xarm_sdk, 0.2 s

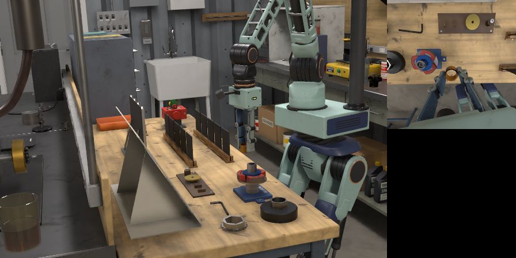R 403 135 977, 0 -1 -100, 1 -100 1, 35. Base. Camera 1286 1398 1419, -47 -85 -24, -87 49 -5
arm.set_servo_cartesian([403.3, 134.7, 976.9, 179.4, 0.1, 0.8])
arm.set_gripper_position(216)
base.move(0.0, 0.0, 0.0)

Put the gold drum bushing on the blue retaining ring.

arm.set_servo_cartesian([425.9, 183.3, 981.9, 179.9, -0.1, 15.3])
arm.set_gripper_position(156)
base.move(-0.1, 0.2, 0.0)
